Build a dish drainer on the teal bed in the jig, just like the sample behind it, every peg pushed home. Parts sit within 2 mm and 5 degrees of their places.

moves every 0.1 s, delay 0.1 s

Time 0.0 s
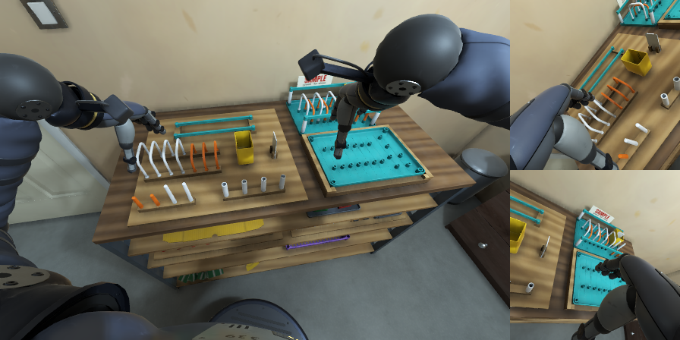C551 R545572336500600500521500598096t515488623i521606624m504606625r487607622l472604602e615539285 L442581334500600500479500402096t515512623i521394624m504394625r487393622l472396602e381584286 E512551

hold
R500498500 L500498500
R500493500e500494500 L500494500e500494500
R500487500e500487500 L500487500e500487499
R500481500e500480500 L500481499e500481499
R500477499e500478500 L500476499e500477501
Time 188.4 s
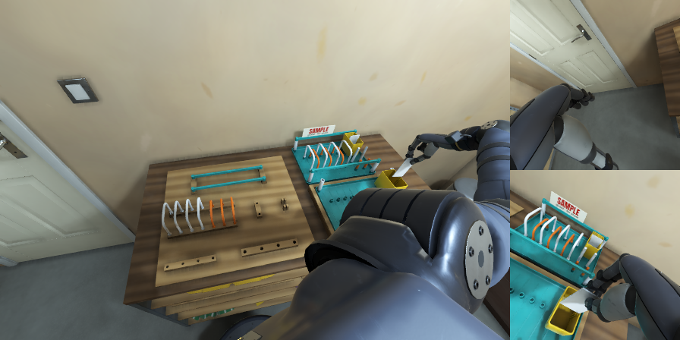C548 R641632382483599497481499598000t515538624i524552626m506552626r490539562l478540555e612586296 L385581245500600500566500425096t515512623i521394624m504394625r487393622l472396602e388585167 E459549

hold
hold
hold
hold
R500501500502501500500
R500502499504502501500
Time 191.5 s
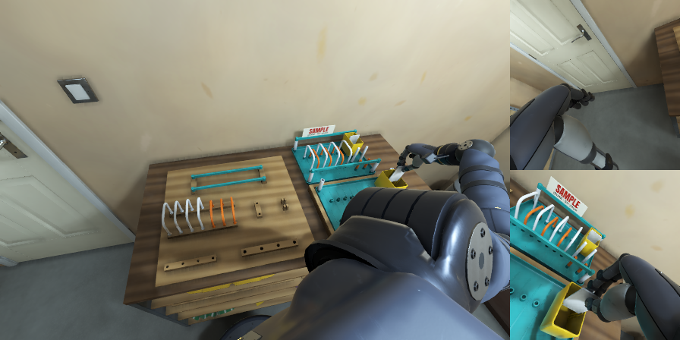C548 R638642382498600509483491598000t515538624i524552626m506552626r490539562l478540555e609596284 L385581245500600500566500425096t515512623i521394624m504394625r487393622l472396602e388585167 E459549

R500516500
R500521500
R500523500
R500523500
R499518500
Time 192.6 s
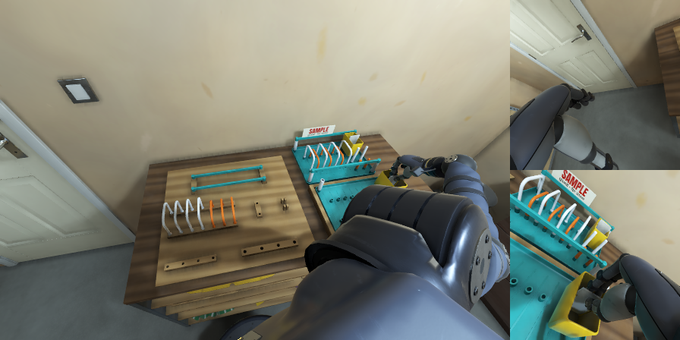C548 R638656382498600509483491598000t515538624i524551626m506552626r490539562l478540555e605601288 L385581245500600500566500425096t515512623i521394624m504394625r487393622l472396602e388585167 E459549

Rt500501500i500499500m500499500
Rt500499500i500501500m500501500r500501500
Rt500498500i500502500m500502500r500501500
Rt500497500i500505501m500504500
Rt500496500i500505500m500505500
Rt500494500i500510500m500509500r500500502l500500502
Rt500497500i500507499
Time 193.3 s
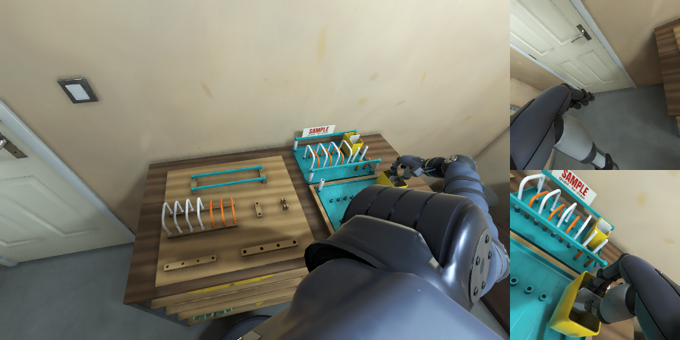C548 R638656382498600509483491598008t514534624i524556626m506557626r490539562l478540555e605601287 L385581245500600500566500425096t515512623i521394624m504394625r487393622l472396602e388585167 E459549

Rr500500502
Rt501500500r500500502l500500502
hold
Rr500501502l501499502
Rl501499502
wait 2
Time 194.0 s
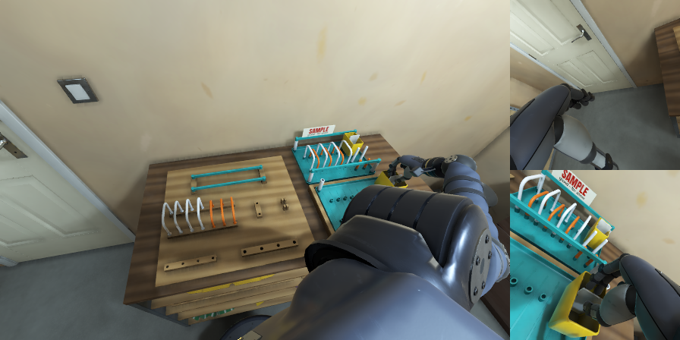C548 R638656382498600509483491598016t515531624i524563625m506563626r491540566l479539560e605601287 L385581245500600500566500425096t515512623i521394624m504394625r487393622l472396602e388585167 E459549

R500494500t500499500
R500487500
R498479499500499500500
R494476498500498500500e508490491
R483484497500495500500
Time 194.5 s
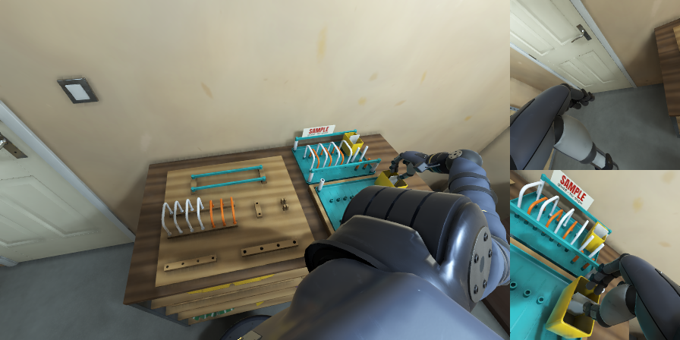C548 R637650382498600509483491598017t515530624i524563625m506563626r491540566l479539560e606599286 L385581245500600500566500425096t515512623i521394624m504394625r487393622l472396602e388585167 E459549

R469495495500491500500
R454503493500487501500
R443505491500483502500
R437506490500481502500
R435506490500481502500
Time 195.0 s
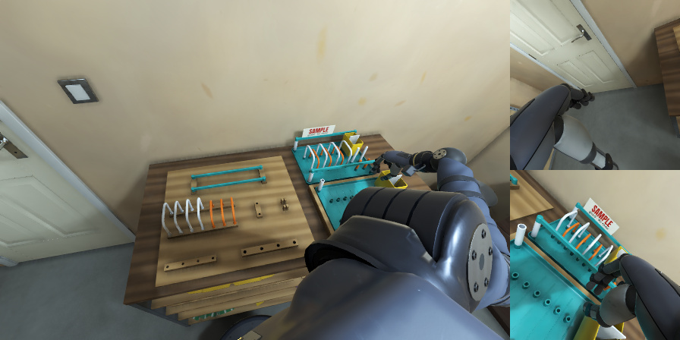C548 R615648378495600508462490592017t515530624i524563625m506563626r491540566l479539560e606601279 L385581245500600500566500425096t515512623i521394624m504394625r487393622l472396602e388585167 E459549

R434506489500481502500
R434506489500481502500
R435506490500480501500
R435506490500480501500
R434506490500481502500
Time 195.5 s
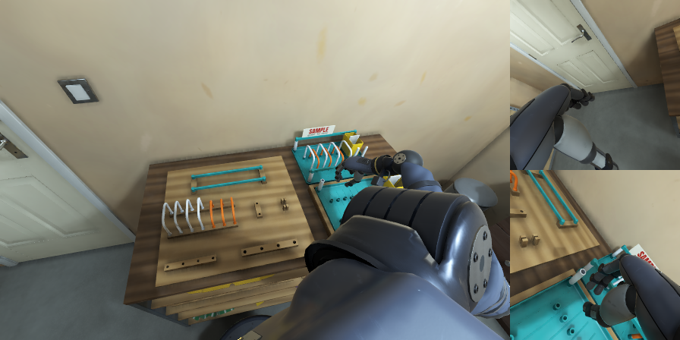C548 R577652372491599506430489570017t515530624i524563625m506563626r491540566l479539560e601607276 L385581245500600500566500425096t515512623i521394624m504394625r487393622l472396602e388585167 E459549

R434506490500481502500
R435506490501481502500
R435506490501481502500
R435505490501481502500
R435505490501481502500
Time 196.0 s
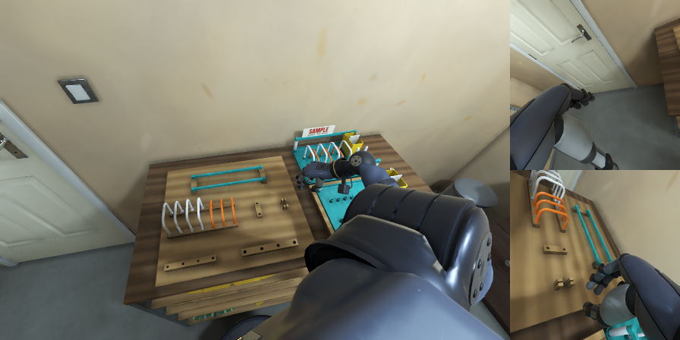C548 R545655367487599503412487545017t515530624i524563625m506563626r491540566l479539560e598610281 L385581245500600500566500425096t515512623i521394624m504394625r487393622l472396602e388585167 E459549

R435506490501481502500
R435506490500481502500
R435505490500481502500
R435506490501481502500
R435506491502481502500
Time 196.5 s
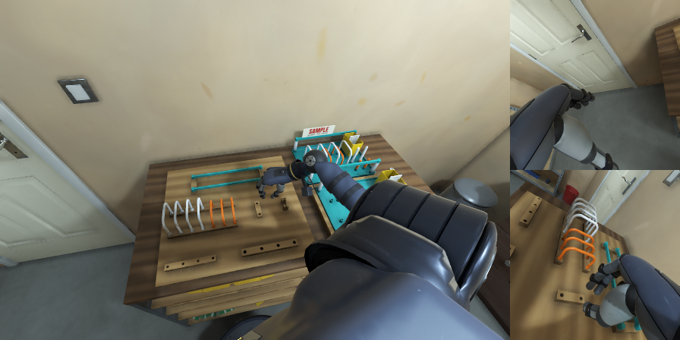C548 R510658361484599499402484511017t515530624i524563625m506563626r491540566l479539560e588615296 L385581245500600500566500425096t515512623i521394624m504394625r487393622l472396602e388585167 E459549

R438505491501482502500
R446504492501485501500
R458503493501488501500
R474502496500492501500
R487501498500496501500
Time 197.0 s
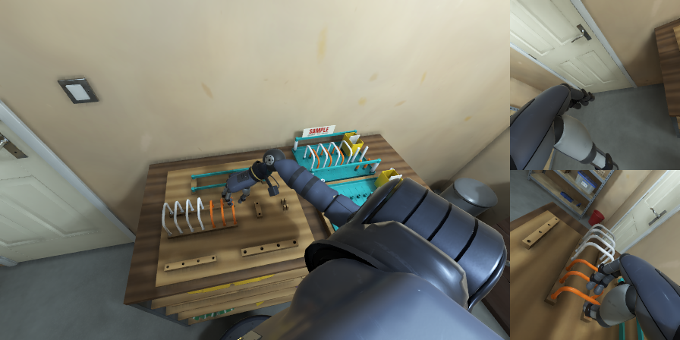C548 R482660357483599496403483483017t515530624i524563625m506563626r491540566l479539560e570620310 L385582245500600500566500425096t515512623i521394624m504394625r487393622l472396602e388585167 E459549

R496500499
hold
R500500500
hold
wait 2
R501501501
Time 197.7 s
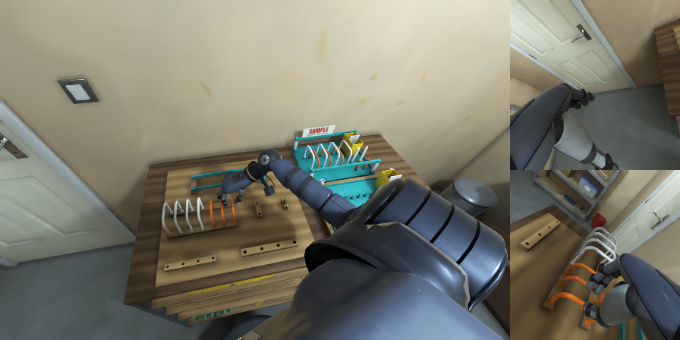C548 R480661356483598496403482481017t515530624i524563625m506563626r491540566l479539560e567620311 L385581245500600500566500425096t515512623i521394624m504394625r487393622l472396602e388585167 E459549

R501502501
R500503502501500500500
R500505502
R500509502
R500512501
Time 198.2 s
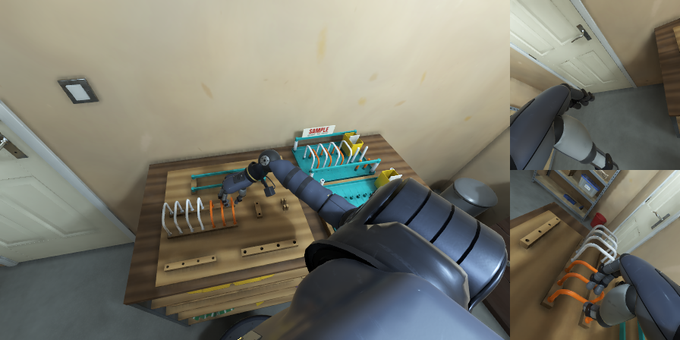C548 R480663357483598497403482481017t515530624i524563625m506563626r491540566l479539560e567620311 L385581245500600500566500425096t515512623i521394624m504394625r487393622l472396602e388585167 E459549

R500512500
R500511499
hold
R500502500
hold
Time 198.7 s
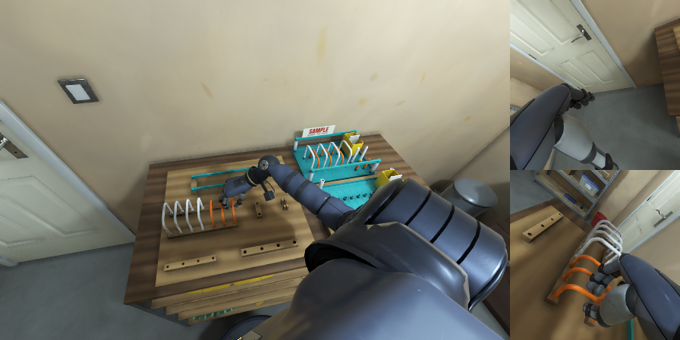C548 R480668357483598497403482481017t515530624i524563625m506563626r491540566l479539560e565621310 L385581245500600500566500425096t515512623i521394624m504394625r487393622l472396602e388585167 E459549

hold
Rt500505500i500496500m500495500
Ri500495500m500494500
Rt500505500i499495500m500494499
Rt500505500i499494500m500494499
Rt500505500i500495500m500494500
Rt500500499i500494500m500499500
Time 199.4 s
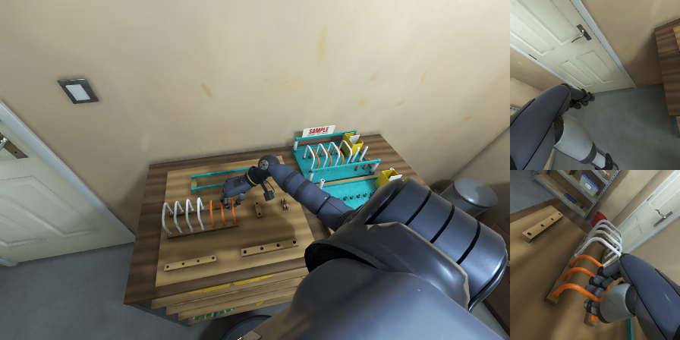C548 R480668357483598497403482481006t515535625i524556626m506556625r491540566l479539560e565621310 L385581245500600500566500425096t515512623i521394624m504394625r487393622l472396602e388585167 E459549

Rt500504499i500498499m500499499
Rr500500498l500500498
hold
Rr500500497l500500498
Rl500500498
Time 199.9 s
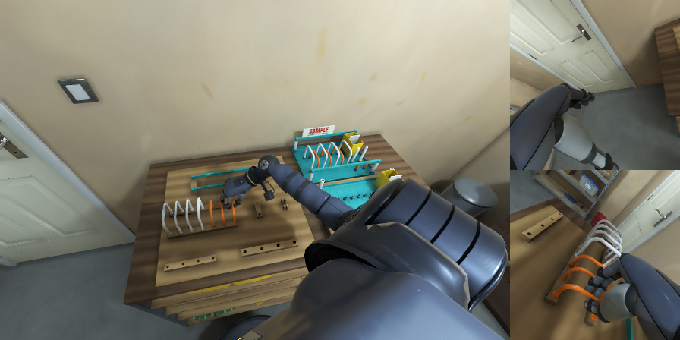C548 R480668357483598497403482481005t515536625i524556626m507556626r491540563l479540557e565621310 L385581245500600500566500425096t515512623i521394624m504394625r487393622l472396602e388585167 E459549

hold
hold
Rm500498499r500499500
hold
hold
Rr500499500
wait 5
R501496500
R501490500
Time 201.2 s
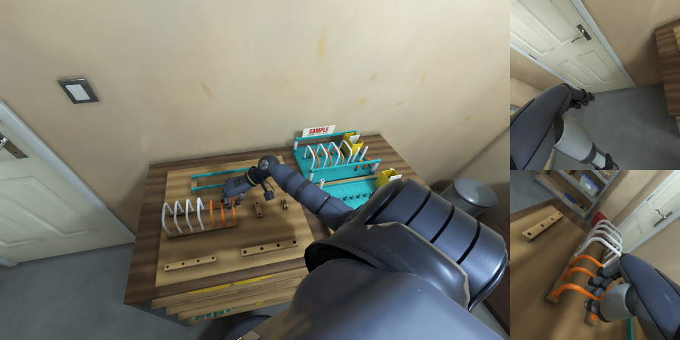C548 R480668357483598497403482481005t515536625i524556626m507556625r491538563l479539556e565621310 L385581245500600500566500425096t515512623i521394624m504394625r487393622l472396602e388585167 E459549

R500479500
R501469500
R504464502500501500500e507495505
R511465505500503500500
R522473510500507500500
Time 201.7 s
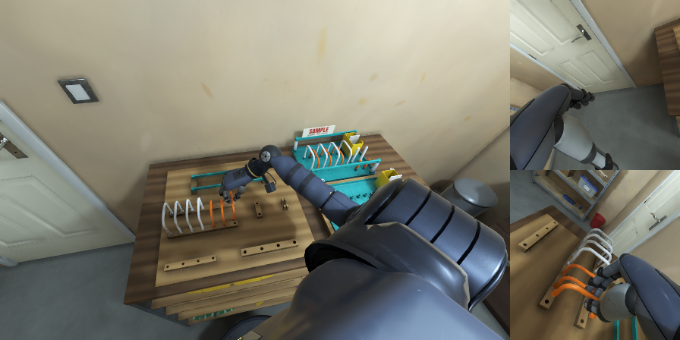C548 R481653358483598498403482482005t515536625i524556626m507556625r491538563l479539556e569618312 L385581245500600500566500425096t515512623i521394624m504394625r487393622l472396602e388585167 E459549

R533482515499510500500
R543490518499514501500
R549495520500517500500
R551497518500520500500
R551497517500521500500e524497473
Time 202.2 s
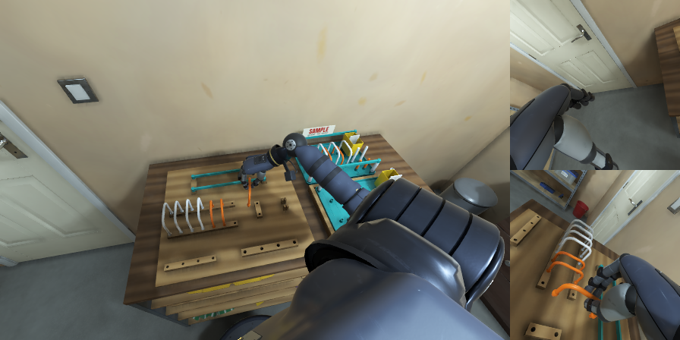C548 R499646366482598501402482503005t515536625i524556626m507556625r491538563l479539556e581615308 L385581245500600500566500425096t515512623i521394624m504394625r487393622l472396602e388585167 E459549

R551497515500523500500e520499470
R551497513500525499500e517499469
R552496511500526499500e513500468
R552497509500528500500
R551497507500530500500
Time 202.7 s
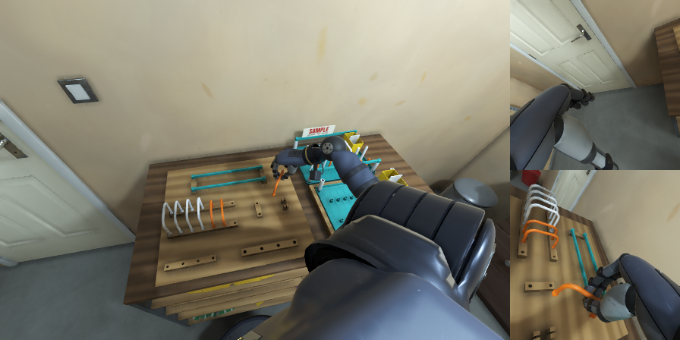C548 R530644374484598509415482548005t515536625i524556626m507556625r491538563l479539556e592614288 L385581245500600500566500425096t515512623i521394624m504394625r487393622l472396602e388585167 E459549

R551497506500531499500
R551497504499533499500
R551497502499535499500
R551497500500537499500e481514473
R551497499500538500500e474518478
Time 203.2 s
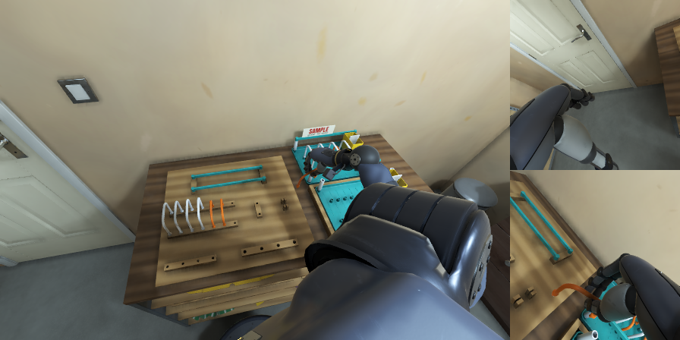C548 R558642377492598516457482589005t515536625i524555626m507556625r491538563l479539556e589618272 L385581245500600500566500425096t515512623i521394624m504394625r487393622l472396602e388585167 E459549

R550497497500540500500
R550498496500542499500
R551497495500544499500
R551498493499545500500
R551499491499547500500
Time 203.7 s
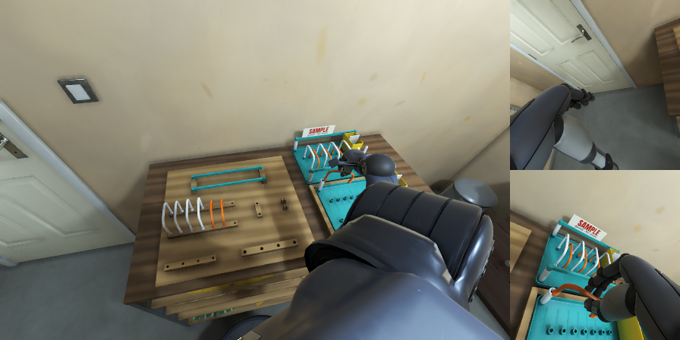C548 R583640375503598518523482596005t515536625i524556626m507556625r491538563l479539556e577625268 L385581245500600500566500425096t515512623i521394624m504394625r487393622l472396602e388585167 E459549

R551502489499548499500
R549513488499549499500
R546525488499547499500e474506530
R536534490499539499500e481503525
R526535493499529499500
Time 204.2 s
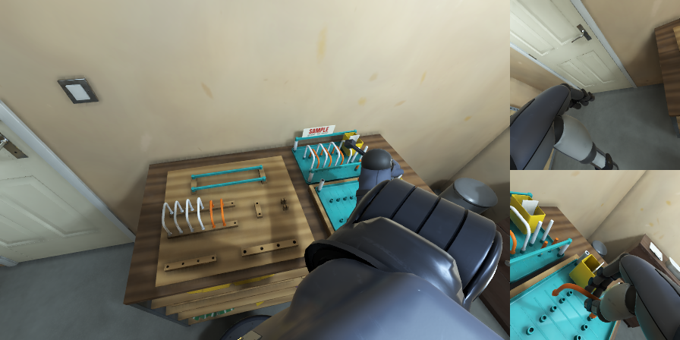C548 R611645369514599509588483545005t515536625i524555626m507556625r491538563l479539556e561631281 L385581245500600500566500425096t515512623i521394624m504394625r487393622l472396602e388585167 E459549

R513528496499516499500
R504517499500507500500
R500507499
R499502500
hold
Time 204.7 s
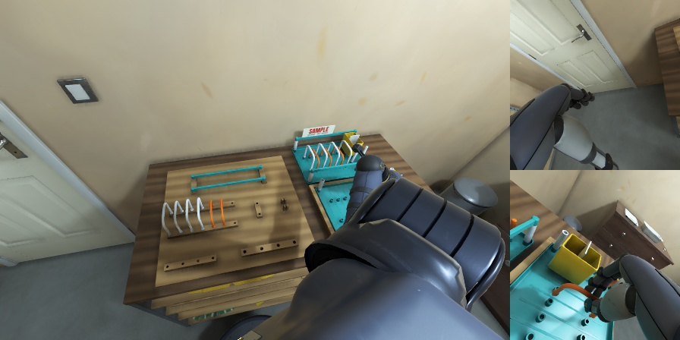C548 R619656366516599504597483518005t515536625i524555626m507556625r491538563l479539556e557631286 L385581245500600500566500425096t515512623i521394624m504394625r487393622l472396602e388585167 E459549

hold
hold
hold
R500501500499500502500
R501502499497500504500
R501503499497501504500
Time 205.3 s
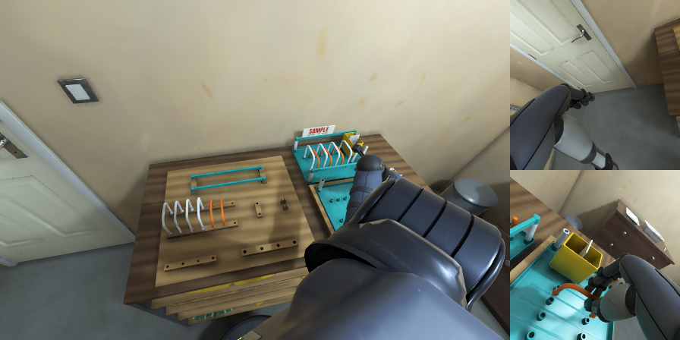C548 R618657366514599503597485519005t515536625i524555626m507556625r491538563l479539556e557631287 L385581245500600500566500425096t515512623i521394624m504394625r487393622l472396602e388585167 E459549

R501502500498501504500
R501502500498500503500
R501502499499500502500
R500503499
R500505500
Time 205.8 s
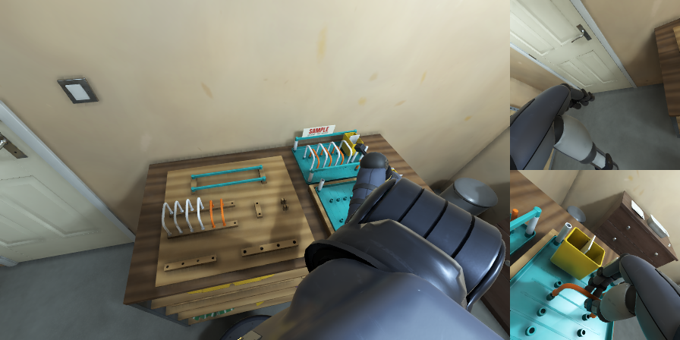C548 R619658366509600499598491519005t515536625i524555626m507556625r491538563l479539556e558631289 L385581245500600500566500425096t515512623i521394624m504394625r487393622l472396602e388585167 E459549

R500507500
R500507500
R500507499
R500506499
R500505500
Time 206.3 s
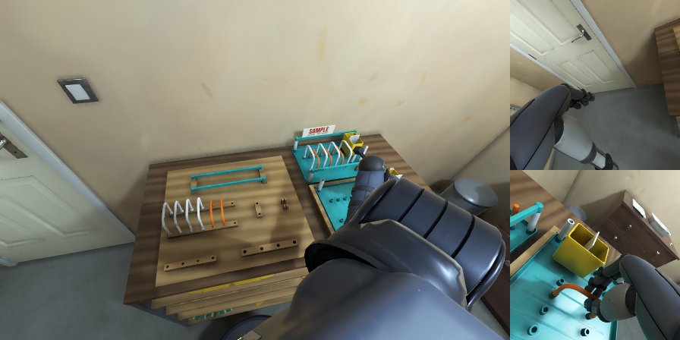C548 R618662366509600499598491518005t515536625i524555626m507556625r491538563l479539556e557631288 L385581245500600500566500425096t515512623i521394624m504394625r487393622l472396602e388585167 E459549

R500504500
hold
R500501500
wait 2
Rt500502500i500499500m500499500
Rt500499500i500501500m500500501
Rt500498500i500502500m500502500
Rt500497500i500503500m500503500
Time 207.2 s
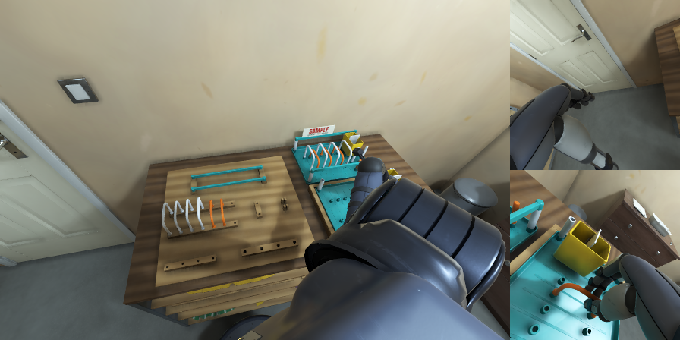C548 R619663366509600499598491518006t515535625i524556626m507556626r491538563l479539556e557631288 L385581245500600500566500425096t515512623i521394624m504394625r487393622l472396602e388585167 E459549

Rt500496500i500504500m500504499
Rt500495500i500506500m500506500r500501501l500500501
Rl500500502
Rt500498499
Rr499501501l500500502
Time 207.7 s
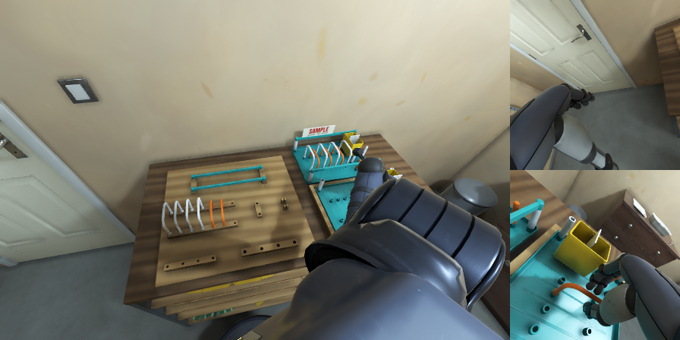C548 R618663366509600499598491518018t515530625i524562625m507563625r491539564l479539558e557631288 L385581245500600500566500425096t515512623i521394624m504394625r487393622l472396602e388585167 E459549

Rt500501500r499501501
Rr500501501
Rr500500501
Rr500500501
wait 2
R500494500
R500487500
R497481500500498500500
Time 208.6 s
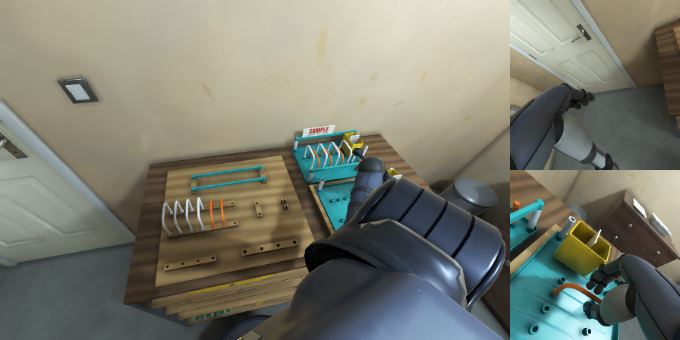C548 R618663366509600499598491518017t515531625i524563625m507563626r490540566l479539559e557631288 L385581245500600500566500425096t515512623i521394624m504394625r487393622l472396602e388585167 E459549

R491481499499494500500
R479488498499487501500
R467497497500480501500e497504473
R456501496500473501500e497504463
R449502495500469501500e499502460
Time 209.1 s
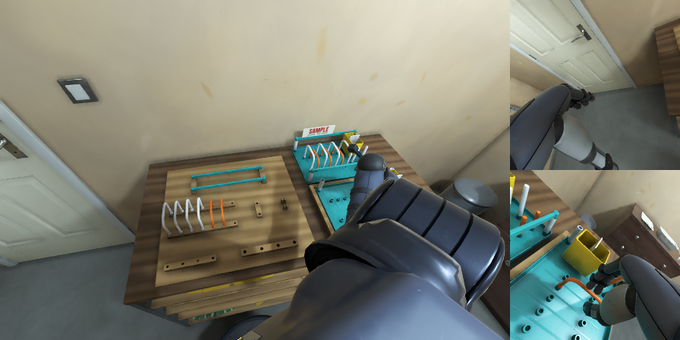C548 R608656365509600501591492540017t515531625i524563625m507563626r490540566l479539559e556632278 L385581245500600500566500425096t515512623i521394624m504394625r487393622l472396602e388585167 E459549

R446502496500467502500
R446502496500466502500e515494462
R446502497500466502500e536487464
R446503496501466502500e553479471
R445503496501466502500e561473482
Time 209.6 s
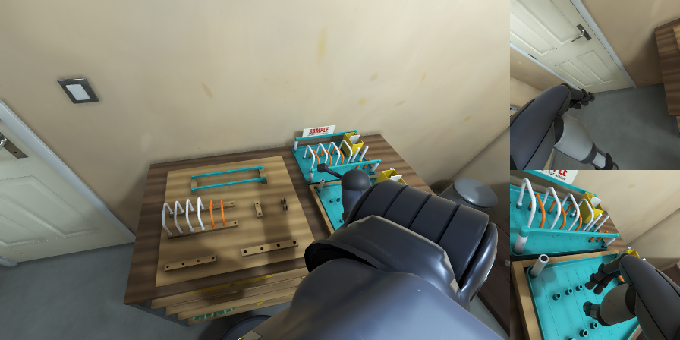C548 R579657363505600505552493585017t515531625i524563625m507563626r490540566l479539559e569628260 L385581245500600500566500425096t515512623i521394624m504394625r487393622l472396602e388585167 E459549

R445504495500466503500e554473494
R444504495500465503500e539478503
R444503496500465503500
R445502497501466503500
R445502497501466503500
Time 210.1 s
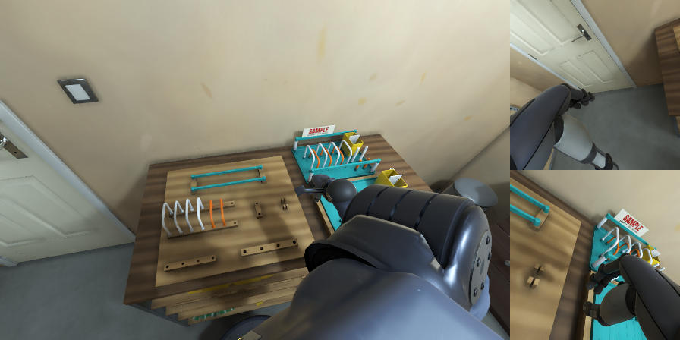C548 R552658361499600506498494600017t515531625i524563625m507563626r490540566l479539559e586619260 L385581245500600500566500425096t515512623i521394624m504394625r487393622l472396602e388585167 E459549

R445502497501466503500
R445502498501466502500
R445503498501466502500
R445503497501466503500
R445502497501466503500
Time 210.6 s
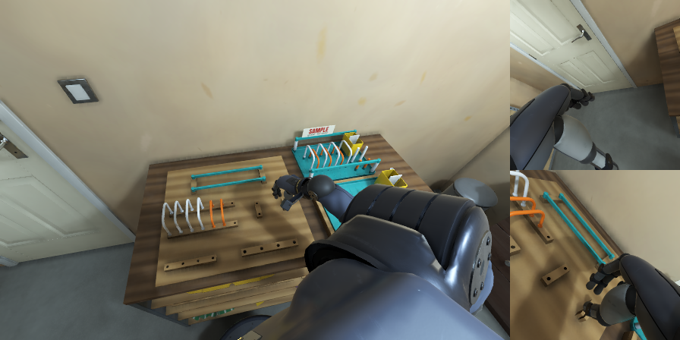C548 R522659359492600505440491579017t515531625i524563625m507563626r490540566l479539559e595612279 L385581245500600500566500425096t515512623i521394624m504394625r487393622l472396602e388585167 E459549

R446501498502466503500
R446502498502466503500e484490559
R447502499502466503500e473496553
R447502499502466503500e462503546
R448501499502468503500e455509537
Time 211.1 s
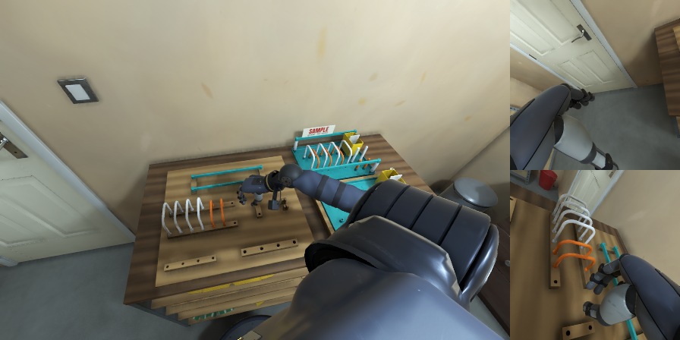C548 R490661356486599501404486523017t515531625i524563625m507563626r490540566l479539559e585608313 L385581245500600500566500425096t515512623i521394624m504394625r487393622l472396602e388585167 E459549

R454500499502472502500
R463500499501478502500
R477500500501486502500
R489500500501493501500
R497500500500497500500
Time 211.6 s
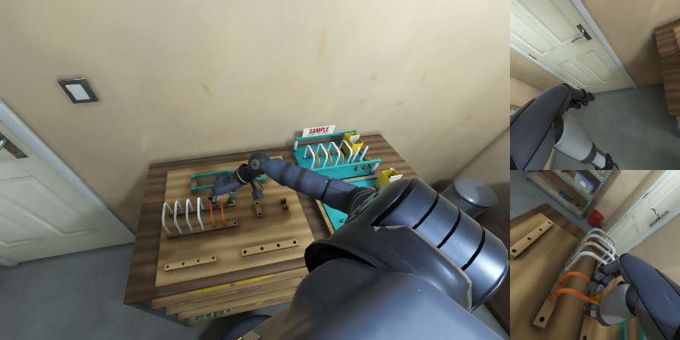C548 R472661355483599497403483484017t515531625i524563625m507563626r490540566l479539559e570612322 L385581245500600500566500425096t515512623i521394624m504394625r487393622l472396602e388585167 E459549

hold
hold
hold
R500505501
R500511501
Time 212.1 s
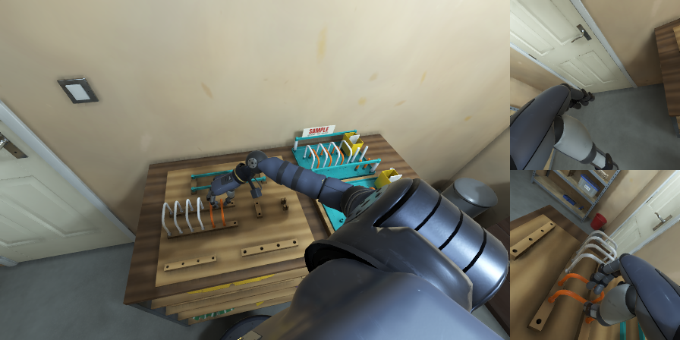C548 R471662355483599496403483481017t515531625i524563625m507563626r490540566l479539559e568612323 L385581245500600500566500425096t515512623i521394624m504394625r487393622l472396602e388585167 E459549

R500514500500500501500
R500513501
R500508501
hold
hold
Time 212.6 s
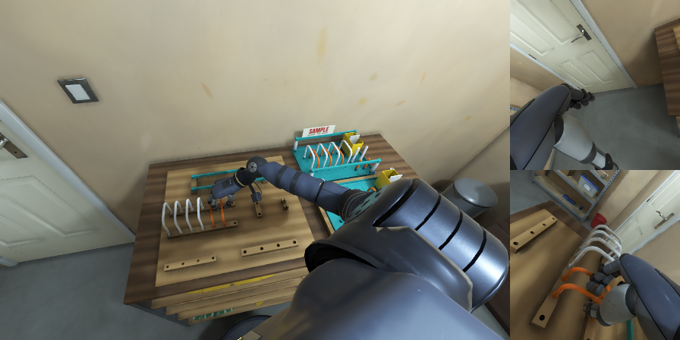C548 R470667356482598496403482481017t515531625i524563625m507563626r490540566l479539559e566614321 L385581245500600500566500425096t515512623i521394624m504394625r487393622l472396602e388585167 E459549

hold
Rt500506500i500495500m500494500
hold
Rt500507500i500494500m500494500
Rt500506500i499494500m500494500
Rt500506500i500494500m500494500
Rt500504499i499498499m499498499
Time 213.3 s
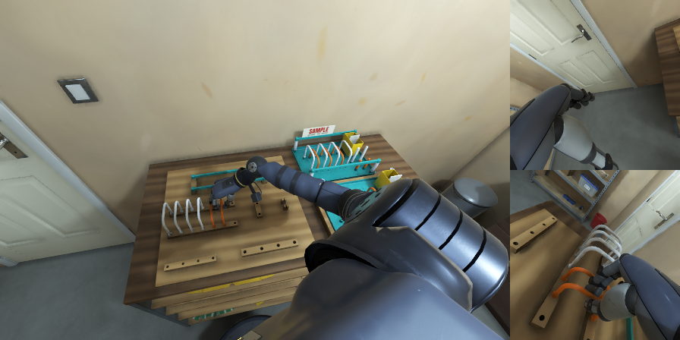C548 R470667356482598496403482481005t515536626i524557626m507556626r490540566l479539559e566614321 L385581245500600500566500425096t515512623i521394624m504394625r487393622l472396602e388585167 E459549

R500501500t501505498r500501499l500500499
Rr500501498l500500498
hold
Rm500498499r500500498
hold
